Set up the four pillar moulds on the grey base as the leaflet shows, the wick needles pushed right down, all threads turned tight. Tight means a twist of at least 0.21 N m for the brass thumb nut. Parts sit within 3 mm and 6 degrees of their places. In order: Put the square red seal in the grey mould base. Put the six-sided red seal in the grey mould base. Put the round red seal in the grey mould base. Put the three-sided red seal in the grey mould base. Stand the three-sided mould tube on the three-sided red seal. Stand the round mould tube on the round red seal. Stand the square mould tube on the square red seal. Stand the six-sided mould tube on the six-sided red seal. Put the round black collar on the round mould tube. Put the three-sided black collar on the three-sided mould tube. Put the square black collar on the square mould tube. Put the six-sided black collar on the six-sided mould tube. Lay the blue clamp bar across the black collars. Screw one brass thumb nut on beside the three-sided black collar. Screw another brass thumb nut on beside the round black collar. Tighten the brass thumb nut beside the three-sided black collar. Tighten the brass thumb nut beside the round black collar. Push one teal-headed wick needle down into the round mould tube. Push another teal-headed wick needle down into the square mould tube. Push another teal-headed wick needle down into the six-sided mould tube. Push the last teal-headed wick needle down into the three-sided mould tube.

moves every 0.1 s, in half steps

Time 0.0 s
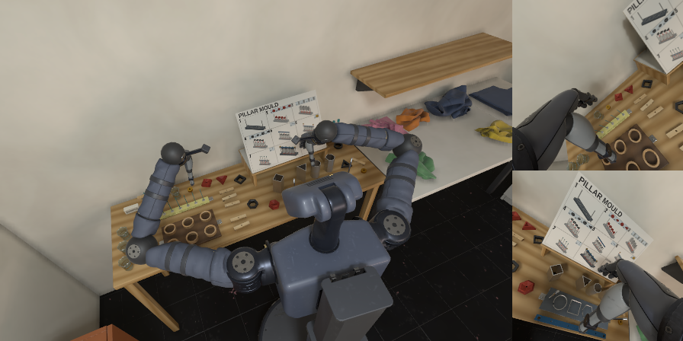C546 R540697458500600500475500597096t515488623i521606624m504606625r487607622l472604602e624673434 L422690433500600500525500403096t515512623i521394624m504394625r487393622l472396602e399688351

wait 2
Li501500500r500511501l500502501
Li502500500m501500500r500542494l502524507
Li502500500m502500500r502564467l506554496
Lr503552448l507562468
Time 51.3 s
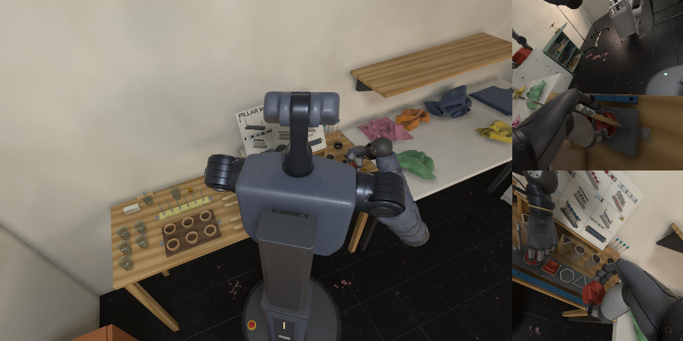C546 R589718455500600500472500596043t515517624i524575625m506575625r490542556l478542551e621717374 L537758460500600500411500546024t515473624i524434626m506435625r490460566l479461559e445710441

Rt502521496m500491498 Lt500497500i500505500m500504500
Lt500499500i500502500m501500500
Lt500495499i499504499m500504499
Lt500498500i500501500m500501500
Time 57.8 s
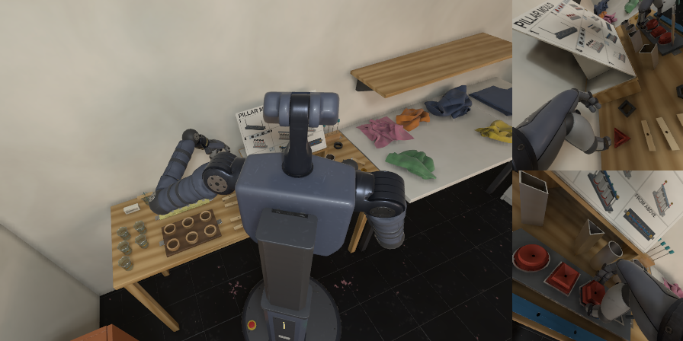C546 R569761473500600500462500593043t515517624i524575625m506575625r490542556l478542551e604725376 L438733491500600499424500435058t515490624i524417625m506417625r490460566l478461560e400697402

L475622522502492502500
L489614510
L499596504
L502558500
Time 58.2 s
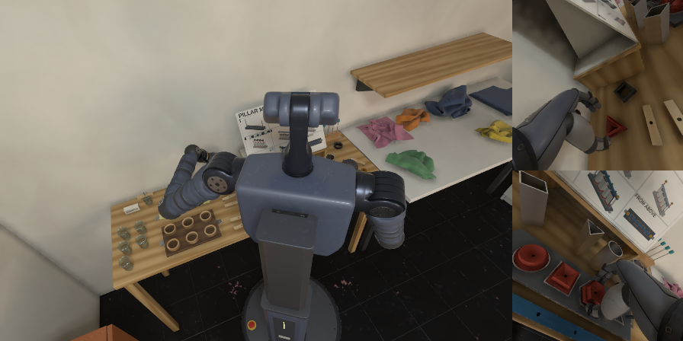C546 R569762473500600500462500593043t515517624i524575625m506575625r490542556l478542551e604725376 L434757494500600500427500432058t515490624i524417625m506417625r490460566l478461560e406705402

L502522500
hold
L502500500500498500500
hold
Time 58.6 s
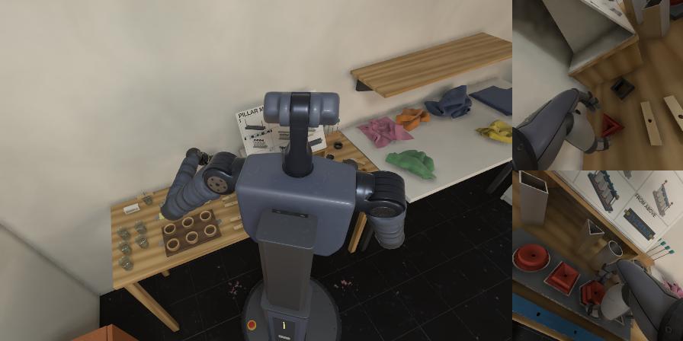C546 R569762473500600500462500593043t515517624i524575625m506575625r490542556l478542551e604725376 L435760494500600500427500432058t515490624i524417625m506417625r490460566l478461560e407706402

hold
R500508500502498498500 L502518500
R498516502 L502536500
R498518500 L502538500
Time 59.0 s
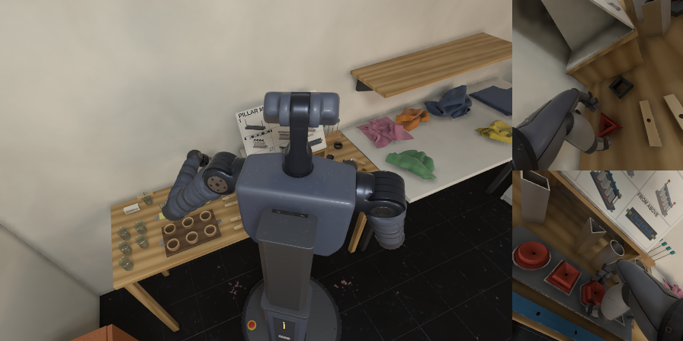C546 R569763473501600501462500592043t515517624i524575625m506575625r490542556l478542551e604725376 L435763494500600500427500431058t515490624i524417625m506417625r490460566l478461560e409707402

R500516500 L502528500
L500516500
Rt502522496 L500510500
Rt502524495i499490498m500491498
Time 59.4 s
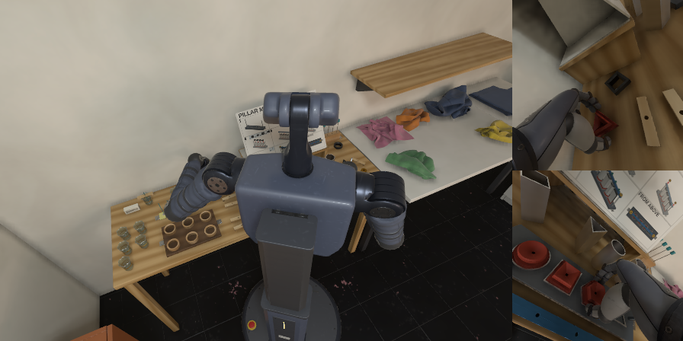C546 R569764473501600502461498592043t515516624i524574625m506574624r490542556l478542551e603725376 L435768494500600500427500431058t515490624i524417625m506417625r490460566l478461560e410708402

hold
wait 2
Rt501518497i499492499m500493499
Rt500506500i500497500m500498500
Rt500499500i500501500m500501500
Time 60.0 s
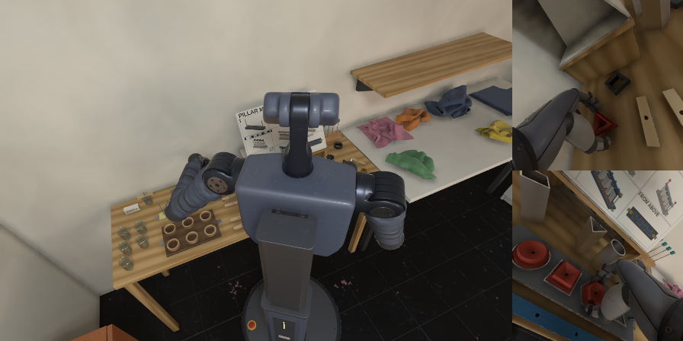C546 R569764473501600502462498592044t515515625i524574625m507574624r490542556l478542551e603726376 L435768494500600500427500431058t515490624i524417625m506417625r490460566l478461560e410709402

Rt500498500i500502500m500502500
R502508498t500497500i500504500m500504501
R502502498m500504501
R502490498i500502500m500504501
